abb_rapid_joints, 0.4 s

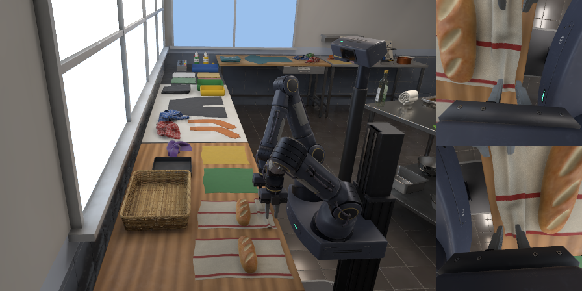R joints -23 24 0 138 -36 32 -34, 278 -121 41, 0 0 -100, 100 0 0, 26. L joints -1 46 48 129 -62 56 7, 274 21 44, 0 0 -100, -100 0 0, 27. Torso joints 489. Base. Camera 613 1289 905, -8 -92 -39, -100 7 2
T_ROB_R: MoveAbsJ [-22.8,23.7,-0.4,137.7,-36.1,31.9,-34.3], vmax, fine, tool0;
T_ROB_R: g_MoveTo 26.0;
T_ROB_L: MoveAbsJ [-1.1,46.2,48.3,128.6,-61.8,56.2,7.3], vmax, fine, tool0;
T_ROB_L: g_MoveTo 27.0;
Set_torso [489.5];
Set_base [0.0,0.0,0.0];

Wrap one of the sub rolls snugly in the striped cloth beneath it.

T_ROB_R: MoveAbsJ [-22.1,22.7,0.4,136.6,-34.8,33.7,-36.0], vmax, fine, tool0;
T_ROB_R: g_MoveTo 35.0;
T_ROB_L: MoveAbsJ [1.6,44.5,49.7,128.7,-60.4,57.1,4.4], vmax, fine, tool0;
T_ROB_L: g_MoveTo 38.0;
